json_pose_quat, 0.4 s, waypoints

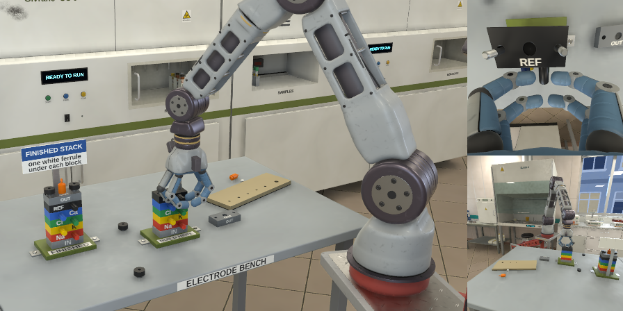R 646 -329 101, 0 -2 -100, -95 -32 1, 18, tips 20 -19 130, 18 15 130, -18 11 129, -18 -11 129. Base. Camera 900 1036 699, -24 -91 -32, -97 25 3
{"arm": {"position": [0.646, -0.329, 0.101], "rotation": [0.008, 0.812, -0.583, 0.006], "gripper": 0.018, "thumb": [0.020, -0.019, 0.130], "index": [0.018, 0.015, 0.130], "middle": [-0.018, 0.011, 0.129], "ring": [-0.018, -0.011, 0.129]}, "base": [0.000, 0.000, 0.000]}

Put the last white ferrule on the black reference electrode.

{"arm": {"position": [0.642, -0.318, 0.131], "gripper": 0.033, "thumb": [0.018, -0.025, 0.131], "index": [0.018, 0.024, 0.131], "middle": [-0.018, 0.024, 0.130], "ring": [-0.018, -0.024, 0.130]}}
